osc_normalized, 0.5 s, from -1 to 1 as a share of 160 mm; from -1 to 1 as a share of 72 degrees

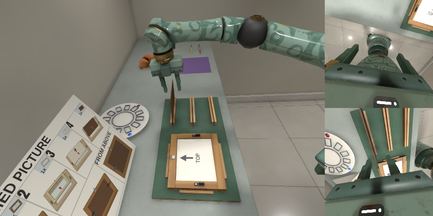R 605 -412 178, -12 0 -99, -99 1 12, 42. L 342 67 296, 0 0 -100, 0 -100 0, 110. Base. Camera 543 185 572, 14 -76 -63, -99 -9 -12

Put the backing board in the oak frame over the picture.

[0.051, -0.412, -0.009, 0.004, -0.077, 0.001, 0.28, 0.000, 0.000, 0.000, 0.000, 0.000, 0.000, -1.00, 0.000, 0.000, 0.000]
